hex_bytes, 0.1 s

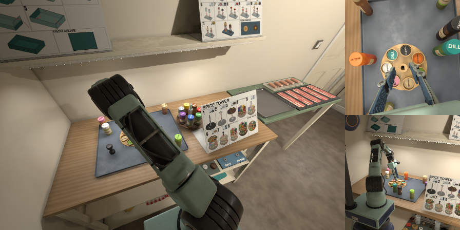R -263 632 569, 23 96 13, 51 0 -86, 47. Base. Head -20 43. Camera 1577, 0 68 73, 100 0 0

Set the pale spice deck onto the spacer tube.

7EC7F6865800800800A8E800800800800800
